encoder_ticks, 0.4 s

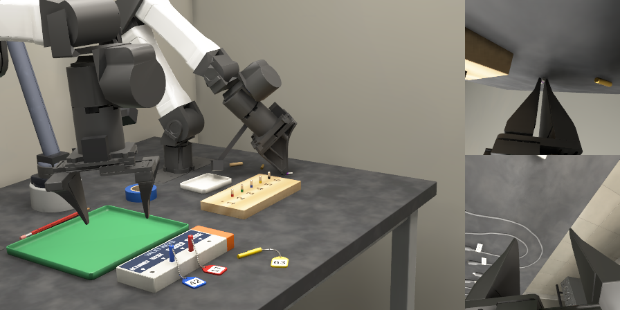R joints -2 27 62 85 91 51, 444 -286 157, 11 -3 -99, 80 60 7, 75. L joints -7 -31 160 13 114 27, 281 377 13, 51 47 -72, -67 74 0, 6. Camera 1117 -959 495, -56 78 -27, 81 58 -3
2020,2356,2754,3011,3087,2628,75,1971,1694,3866,2200,3341,2357,6

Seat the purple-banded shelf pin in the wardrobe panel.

2020,2356,2754,3011,3087,2628,75,1970,1691,3866,2205,3342,2363,0
